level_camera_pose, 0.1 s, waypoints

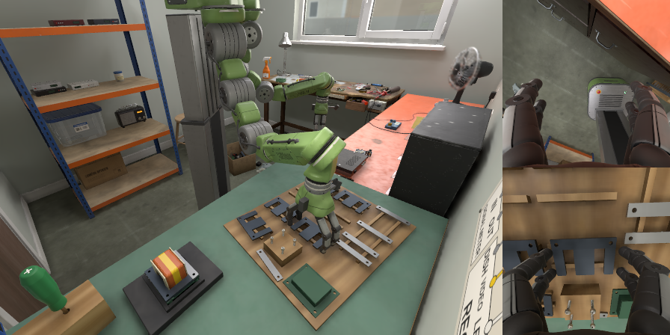R 146 492 445, 0 100 0, 60 0 -80, 99, tips 18 -58 146, 18 57 147, -18 58 147, -18 -58 147. L 364 533 1238, 0 100 0, -21 0 -98, 126, tips 18 74 147, 18 -74 147, -18 -74 147, -18 74 147. Base. Camera 1378, -2 54 84, 100 3 0
R537623361500600500560500420099t500500500i500500500m500500500r500500500 L591633560500600500479500402126t500500500i500500500m500500500r500500500 B500500500

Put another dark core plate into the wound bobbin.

R536624362499600500560500420099t500500501
